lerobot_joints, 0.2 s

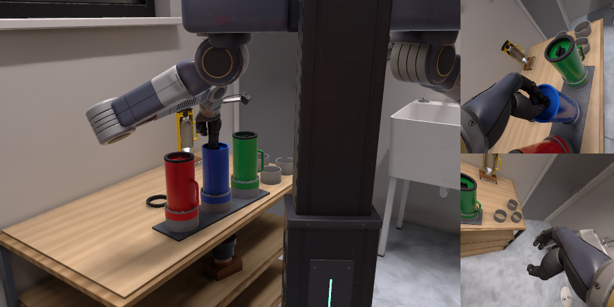R joints 53 67 -63 114 56 -91 29, 475 -184 361, 0 0 -100, 96 28 0, 43, tips 15 17 124, 24 76 125, 6 76 125, -10 40 66, -22 39 59. L joints 82 61 -101 125 29 -76 52, 417 272 233, 1 6 -100, -99 -14 -2, 6, tips 15 -33 125, 25 -57 126, 8 -52 124, -10 -40 64, -21 -39 58. Torso joints 669. Base. Camera -827 140 615, 95 6 -31, 6 -100 -1
{"right_j1.pos": 53.2, "right_j2.pos": 66.8, "right_j3.pos": -63.2, "right_j4.pos": 114.4, "right_j5.pos": 56.4, "right_j6.pos": -91.2, "right_j7.pos": 29.4, "right_grip.pos": 45, "right_thumb_x.pos": 15.0, "right_thumb_y.pos": 17.4, "right_thumb_z.pos": 124.2, "right_index_x.pos": 24.2, "right_index_y.pos": 76.1, "right_index_z.pos": 125.5, "right_middle_x.pos": 6.3, "right_middle_y.pos": 75.5, "right_middle_z.pos": 125.2, "right_ring_x.pos": -10.3, "right_ring_y.pos": 40.3, "right_ring_z.pos": 65.7, "right_little_x.pos": -21.8, "right_little_y.pos": 39.4, "right_little_z.pos": 59.4, "left_j1.pos": 82.3, "left_j2.pos": 61.1, "left_j3.pos": -101.2, "left_j4.pos": 125.1, "left_j5.pos": 28.6, "left_j6.pos": -76.3, "left_j7.pos": 52.2, "left_grip.pos": 6, "left_thumb_x.pos": 15.4, "left_thumb_y.pos": -33.2, "left_thumb_z.pos": 124.7, "left_index_x.pos": 25.0, "left_index_y.pos": -56.8, "left_index_z.pos": 125.7, "left_middle_x.pos": 7.8, "left_middle_y.pos": -51.5, "left_middle_z.pos": 123.9, "left_ring_x.pos": -10.2, "left_ring_y.pos": -40.2, "left_ring_z.pos": 63.9, "left_little_x.pos": -21.4, "left_little_y.pos": -39.0, "left_little_z.pos": 57.7, "t1.pos": 669.1, "forward.pos": 0.0, "left.pos": 0.0, "turn_left.pos": 0.0}

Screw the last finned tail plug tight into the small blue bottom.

{"right_j1.pos": 53.2, "right_j2.pos": 66.8, "right_j3.pos": -63.2, "right_j4.pos": 114.4, "right_j5.pos": 56.4, "right_j6.pos": -91.2, "right_j7.pos": 29.4, "right_grip.pos": 45, "right_thumb_x.pos": 15.4, "right_thumb_y.pos": 17.9, "right_thumb_z.pos": 124.2, "right_index_x.pos": 24.1, "right_index_y.pos": 76.2, "right_index_z.pos": 125.5, "right_middle_x.pos": 6.3, "right_middle_y.pos": 75.2, "right_middle_z.pos": 125.1, "right_ring_x.pos": -10.4, "right_ring_y.pos": 40.4, "right_ring_z.pos": 65.3, "right_little_x.pos": -20.9, "right_little_y.pos": 38.9, "right_little_z.pos": 59.5, "left_j1.pos": 82.3, "left_j2.pos": 61.1, "left_j3.pos": -101.2, "left_j4.pos": 125.0, "left_j5.pos": 28.4, "left_j6.pos": -76.3, "left_j7.pos": 52.2, "left_grip.pos": 0, "left_thumb_x.pos": 23.2, "left_thumb_y.pos": -83.8, "left_thumb_z.pos": 90.9, "left_index_x.pos": 18.3, "left_index_y.pos": -30.4, "left_index_z.pos": 111.1, "left_middle_x.pos": 4.0, "left_middle_y.pos": -30.7, "left_middle_z.pos": 109.3, "left_ring_x.pos": -10.2, "left_ring_y.pos": -40.2, "left_ring_z.pos": 60.8, "left_little_x.pos": -20.4, "left_little_y.pos": -40.0, "left_little_z.pos": 54.7, "t1.pos": 669.1, "forward.pos": -0.1, "left.pos": 0.0, "turn_left.pos": 0.0}
